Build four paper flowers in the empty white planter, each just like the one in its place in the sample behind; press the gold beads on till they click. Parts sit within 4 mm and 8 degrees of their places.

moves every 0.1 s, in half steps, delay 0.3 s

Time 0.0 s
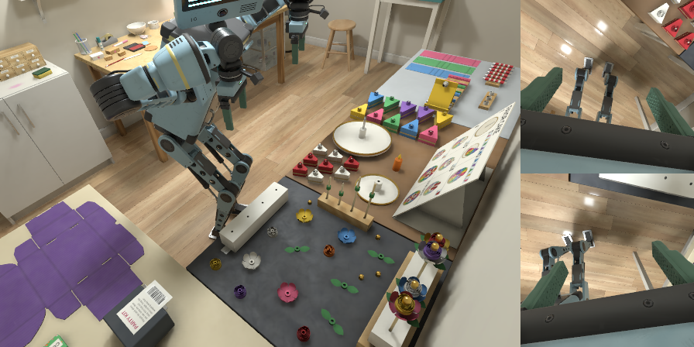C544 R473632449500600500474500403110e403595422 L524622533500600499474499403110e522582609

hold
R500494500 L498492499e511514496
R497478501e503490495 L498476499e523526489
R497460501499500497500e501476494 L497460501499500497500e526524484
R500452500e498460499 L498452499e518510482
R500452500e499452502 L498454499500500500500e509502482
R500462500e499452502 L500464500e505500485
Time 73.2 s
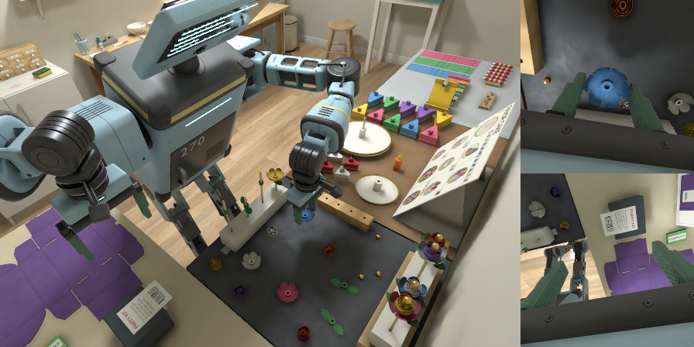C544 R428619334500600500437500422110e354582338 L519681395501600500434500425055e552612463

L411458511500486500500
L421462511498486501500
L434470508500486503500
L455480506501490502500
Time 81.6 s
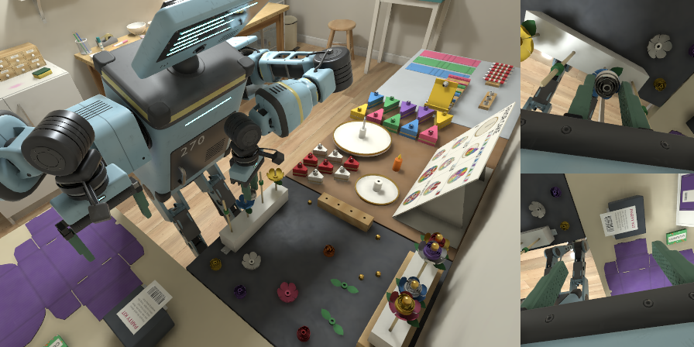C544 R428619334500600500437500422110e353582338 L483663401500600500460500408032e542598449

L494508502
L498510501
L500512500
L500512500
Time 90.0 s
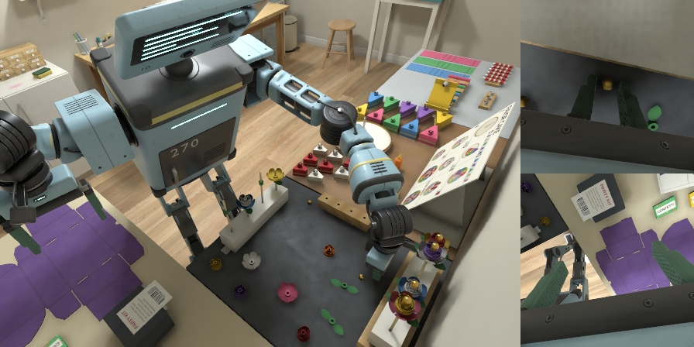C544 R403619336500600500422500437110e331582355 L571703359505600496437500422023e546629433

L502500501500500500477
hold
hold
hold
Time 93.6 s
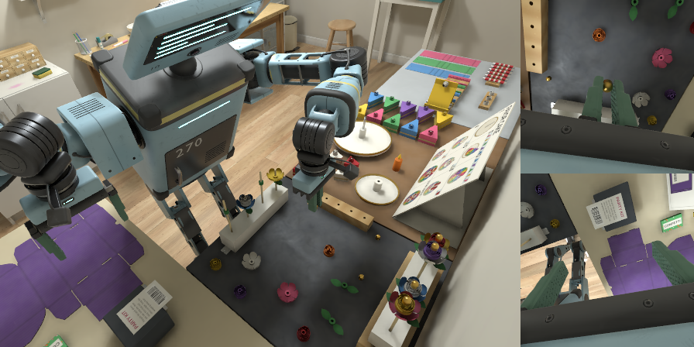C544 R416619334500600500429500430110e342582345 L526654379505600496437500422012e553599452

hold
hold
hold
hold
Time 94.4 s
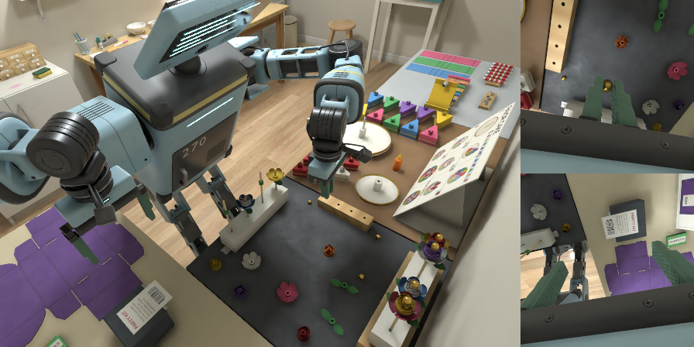C544 R431619332500600500438500422110e356582336 L535654390506600497446500416012e553599466

L424516515500506500500
L410518516
L404518518500504500500
L403518519498504501500e483494470
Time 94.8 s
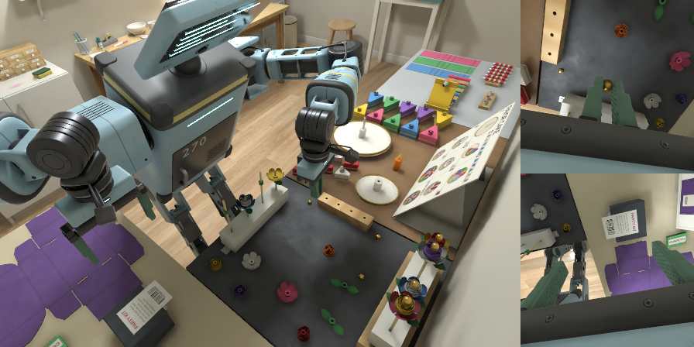C544 R431619333500600500438500422110e356582336 L526656392506600496445500417012e553599465

L404518521500504503500
L404520521501506502500
L407520518500506500500
L417516515500504500500
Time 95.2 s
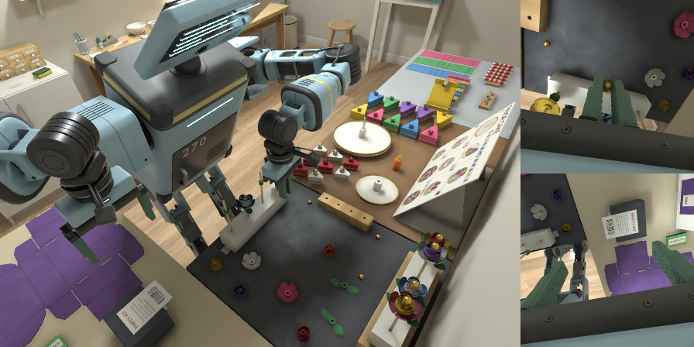C544 R431619333500600500438500422110e356582336 L505660396506600496442500418012e550599459

L433512513500504500500
L455510511
L472506507500502503500
L488502502
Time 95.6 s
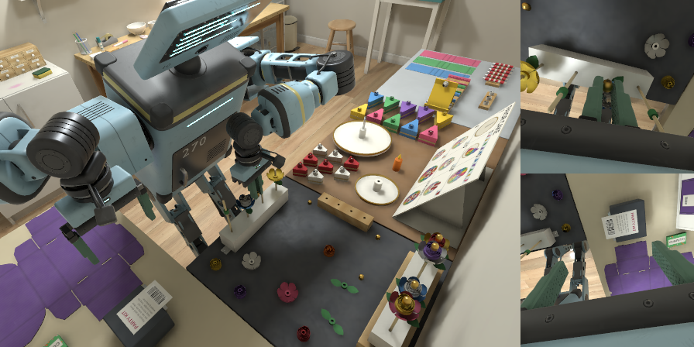C544 R431619332500600500438500422110e356582336 L486664400506600496439501421012e544600449

L497500500500502500500
hold
hold
L495504507
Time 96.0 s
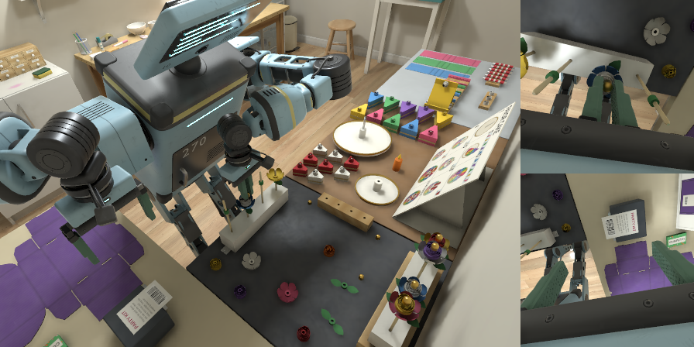C544 R431619333500600500438500422110e356582336 L481665401505600496438500422012e541601445

L490508510
L489510509
L494508505
L497508503
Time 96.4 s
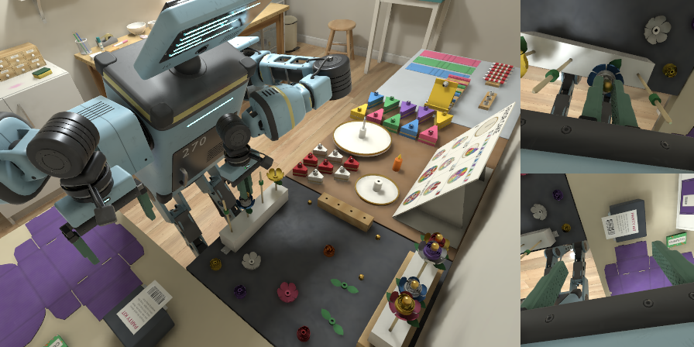C544 R431619333500600500438500422110e356582336 L480666402505600496438500422012e541601445

L498508501
L500508500
L500508500
L500506500
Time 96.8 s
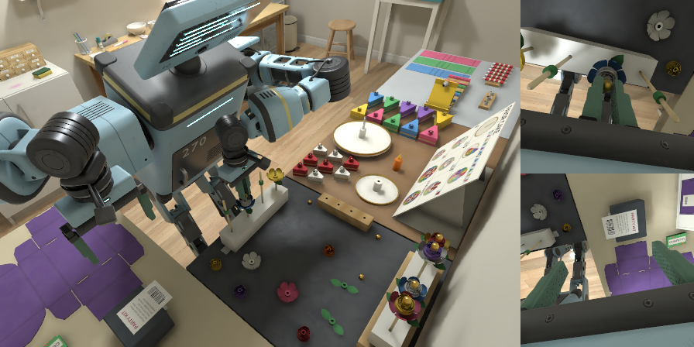C544 R431619333500600500438500422110e356582336 L479668403506600496438500422012e540602444

hold
hold
L502508499
L502514499
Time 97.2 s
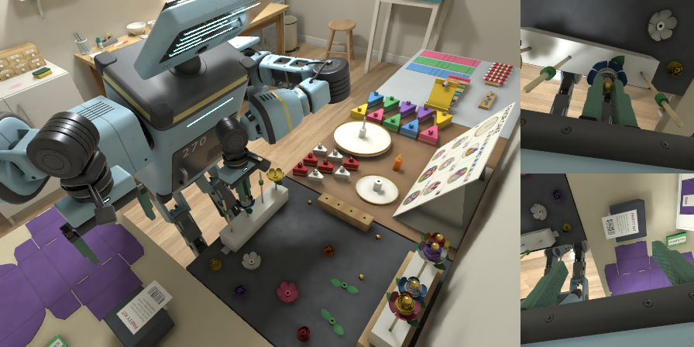C544 R431619333500600500438500422110e356582336 L479669403506600496438500422012e540603444

L500516500
L500522500
L501522502
hold
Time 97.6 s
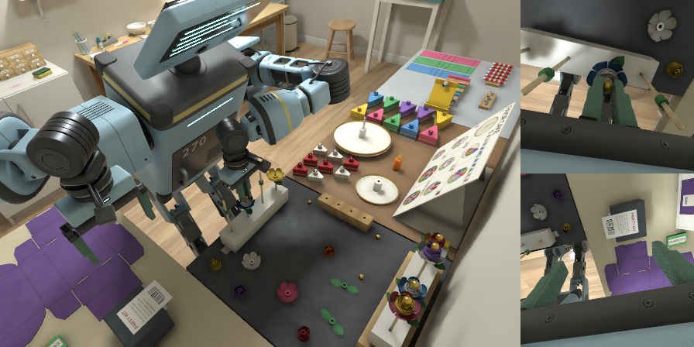C544 R431619333500600500438500422110e356582336 L479670403506600495438500422012e540603444

hold
L503510503
L503500503
L501498502
L500498500500500500510
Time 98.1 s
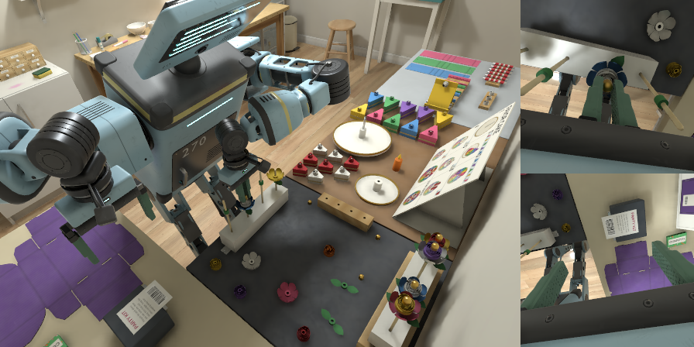C544 R431619333500600500438500422110e356582336 L478670402505600495438500422012e540603444

L499498498500500500503
hold
hold
hold
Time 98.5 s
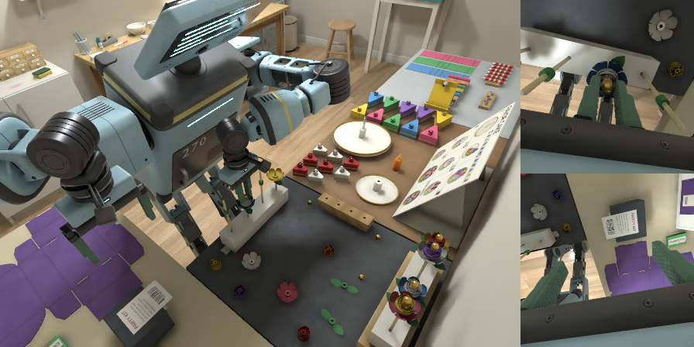C544 R431619333500600500438500422110e356582336 L479670403505600496438500422019e541603444

hold
hold
L500486500500500500509e500484503
L503468497
L516456487
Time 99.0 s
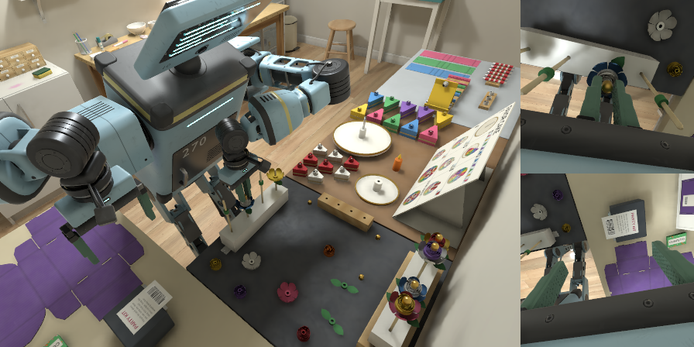C544 R431619333500600500438500422110e356582336 L479670403505600496438500422015e540603444

L531454481
L548466480501500502500
L563480485
L574486515501500502500
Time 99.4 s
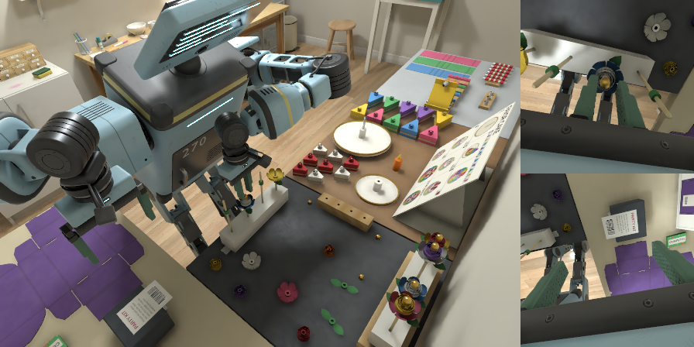C544 R431619333500600500438500422110e356582336 L480664401505600496438500422024e541599445

L580486548
L581484568501500502500
L576484575e544492606
L574486576503500500500
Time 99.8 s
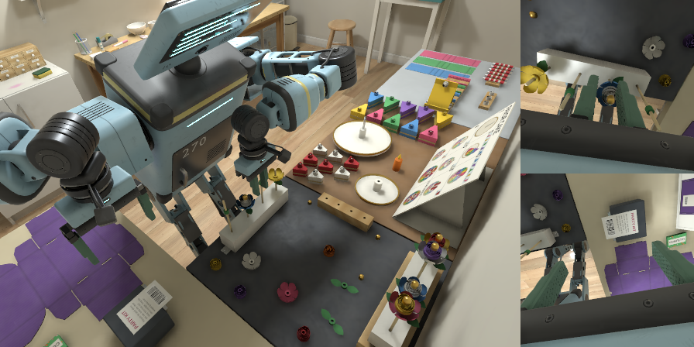C544 R431619332500600500438500422110e356582336 L493658400504600496438500422024e547598454

L573486578
L573486578504500502500
L573484578
L573484578e503506616
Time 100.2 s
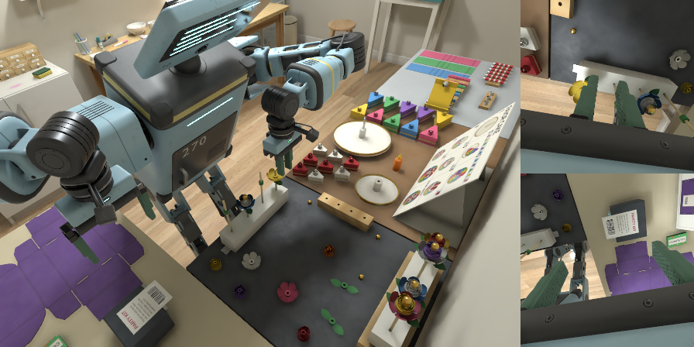C544 R431619333500600500438500422110e356582336 L510654416503600497437499422024e557597477

L573484578501498502500e493506613
L571486576504498502500e488512602
L570486574504500502500e482516596
L565486565e478512582
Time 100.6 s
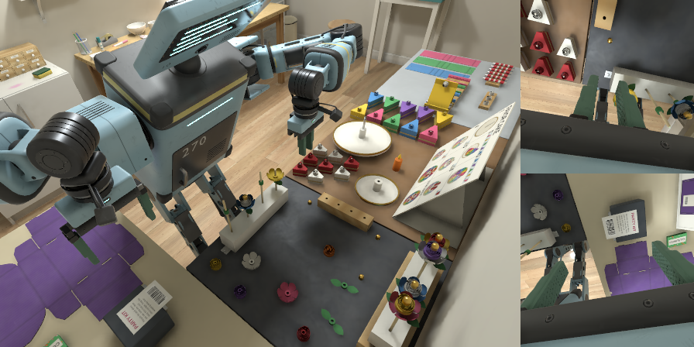C544 R431619333500600500438500422110e356582336 L526651434502600498437500422024e560600503

L554490557
L537492540503500500500
L523494522
L510498510
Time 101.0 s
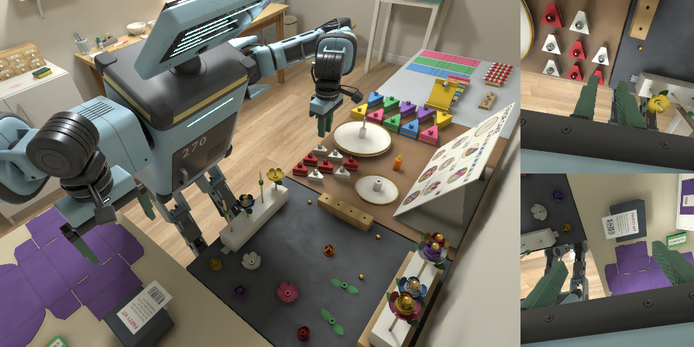C544 R431619333500600500438500422110e356582336 L541648450500600499438499422024e556603525

hold
hold
hold
hold
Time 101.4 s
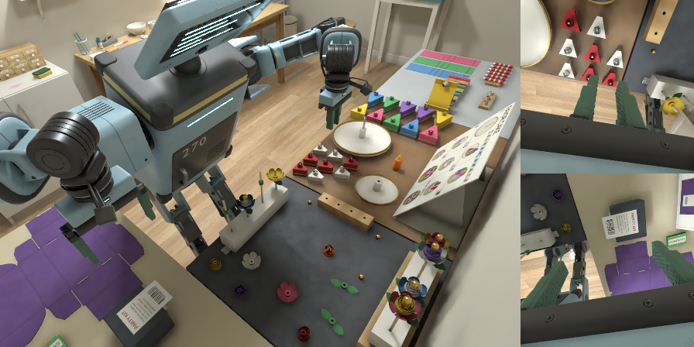C544 R431619333500600500438500422110e356582336 L547647456500600500438500422024e553604531

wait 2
R500500500502502496500
R502498499503502495500
R500498497505502493500e491506502
R500496497507504492500
R502496499507504489500e487516503
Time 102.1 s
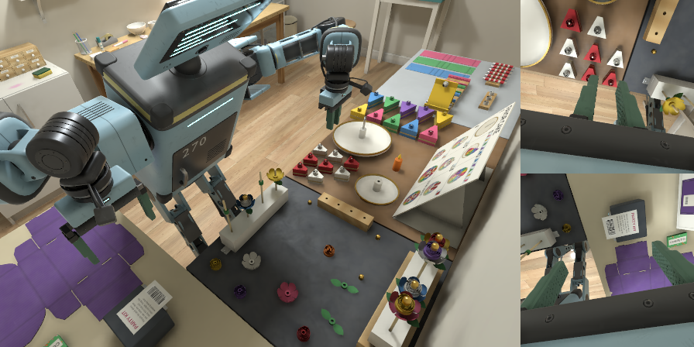C544 R431619333501600500437501422110e356583336 L547647456500600500438500422024e554604531

R503496497507504487500
R505494496510504484500e484526500
R505494496512506483500
R506494498512504483500e486530498
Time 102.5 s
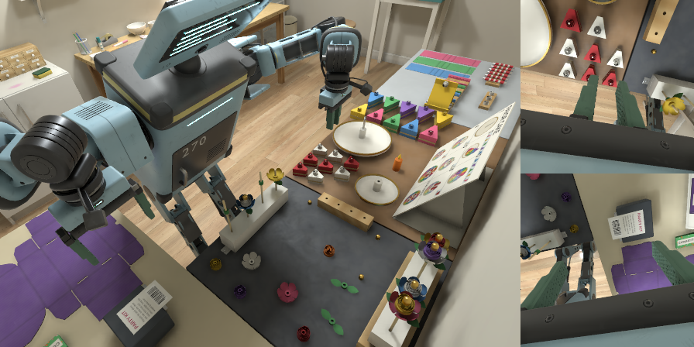C544 R431619332507600505436508424110e353585336 L547647456500600500438500422024e554604531

R510492497513504482500e487526500
R513488497514504479500e490532498
R514490499515502477500e495538494
R517488499517500476500e497540493
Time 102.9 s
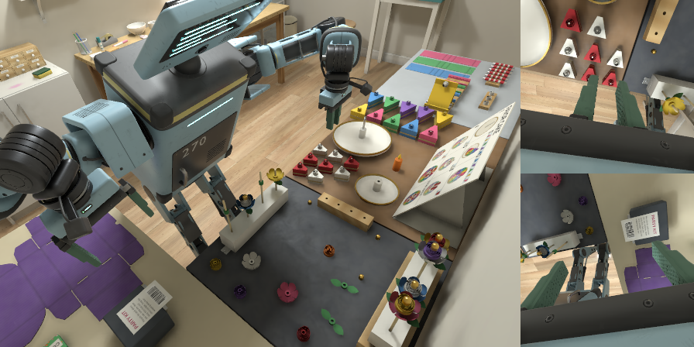C544 R432617331520597513435523428110e350592335 L547647456500600500438500422024e554604531

R523484500517500476500e501542489
R527482501517498476500e507540487
R528482500518498475500e510544484
R530482502518496475500e516542482
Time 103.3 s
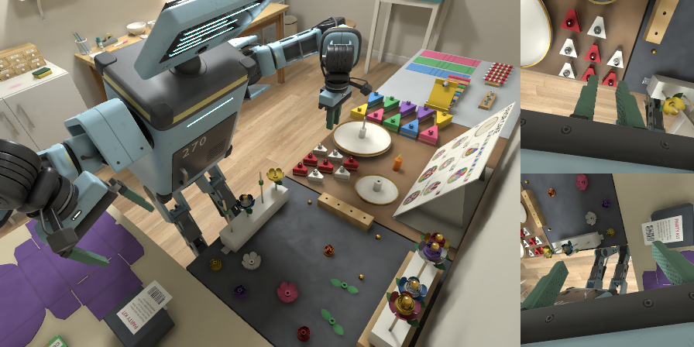C544 R436615331537590523439542433110e349600334 L547647456500600500438500422024e554604531

R535482502518496478500e525540480
R541488503516494482500e534538475
R547492501516494485500e540534473
R552502501515492490500e547528472
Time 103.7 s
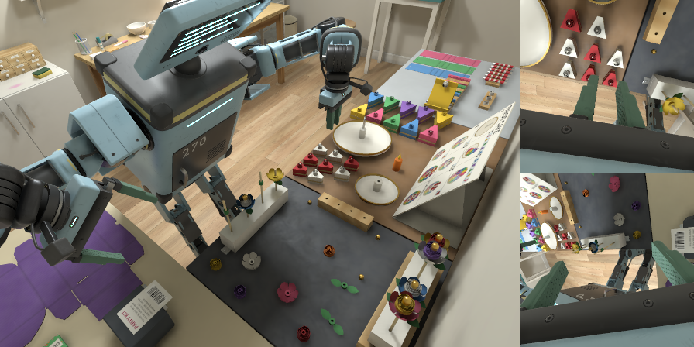C544 R442611331552578536450562439110e351609331 L547647456500600500438500422024e554604531

R555512505514492499500e556526470
R559516509510492502500e564518471
R563526511506492508500e564512474
R564530513504492512500e568502476
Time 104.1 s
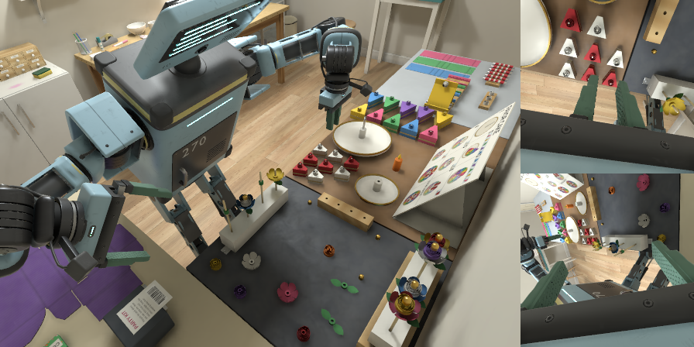C544 R452610332558566548461574445110e360617325 L546647456500600500438500422024e554604531

R562532517501492514500e568496479
R560532521497492515500e566488483
R559532522494492518500e566482486
R556530522489492519500e568474489
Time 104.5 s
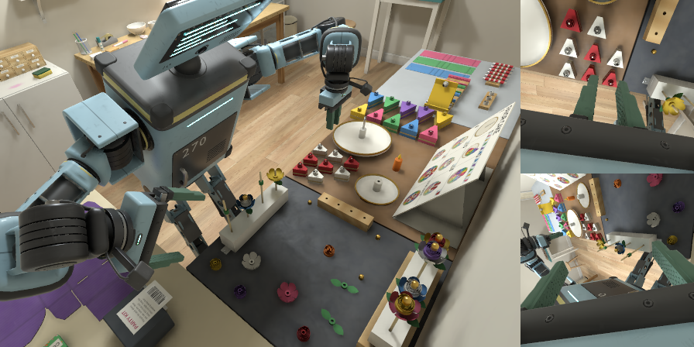C544 R466614334551566555460575447110e375620319 L547647456500600500438500422024e554604531

R552530520487494518500e563472493
R548530518484496518500e559468496
R543532512482496519500e558466499
R538530508479498519500e554460503
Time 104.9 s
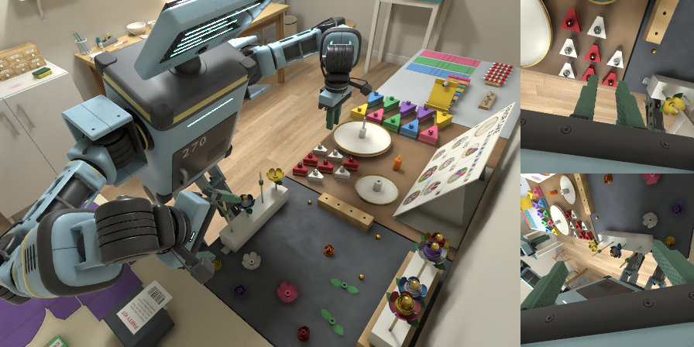C544 R479622339537575555454566441110e390616316 L547647456500600500438500422024e554604531

R535528505477500519500e551462505
R531528501475500517500e548462508
R526528494474500516500e543466509
R521520491474500513500e537462511
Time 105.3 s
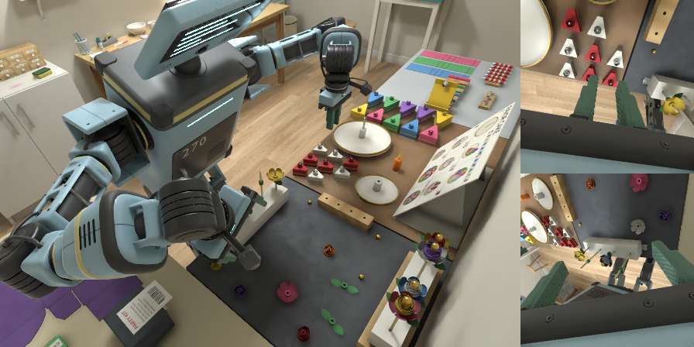C544 R488628342524586545447550432110e403608316 L547647456500600500438500422024e554604531

R517520489476502514500e536464512
R516512485476502512500e530466512
R512516483478502510500e526474513
R510508484481502508500e523472512
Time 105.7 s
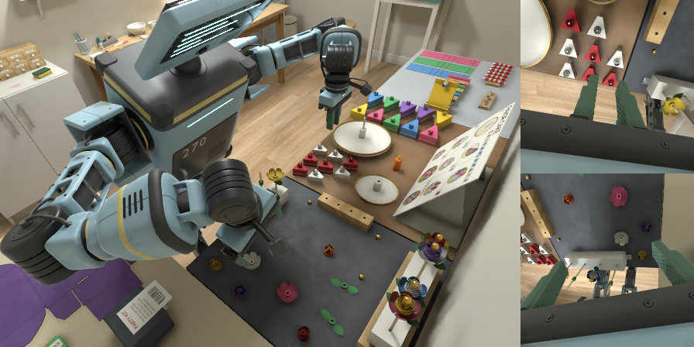C544 R494635341512595528442529424110e413600318 L547647456500600500438500422024e554604531

R506506485483502508500e519478511
R504506486485502507500e515484509
R504502489488502504500e512482508
R504502492490502503500
